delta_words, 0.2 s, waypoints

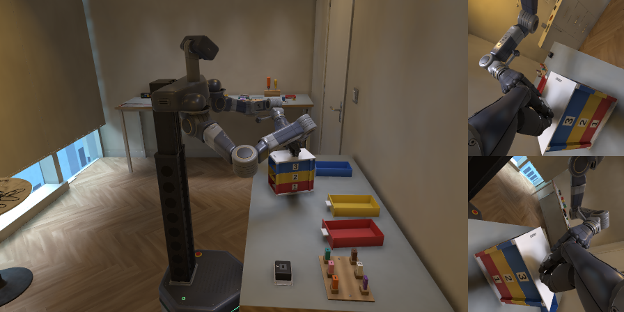R 263 526 1350, 31 90 31, -50 -12 86, 0, tips 15 41 123, 21 51 126, 5 49 125, -12 51 122, -28 53 109. L 242 526 1457, 40 90 -19, 16 13 98, 0, tips 13 -41 124, 22 -49 125, 4 -53 124, -13 -51 121, -28 -53 110. Base. Camera 1570, -1 36 93, 100 4 0

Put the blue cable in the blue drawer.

R up 20 tipaway 1t501503500i500498499m500499499r500501500l500501500 L up 20 tipaway 0 open 1t500497499i500499500m500501500r500499500l500499500 B501500500
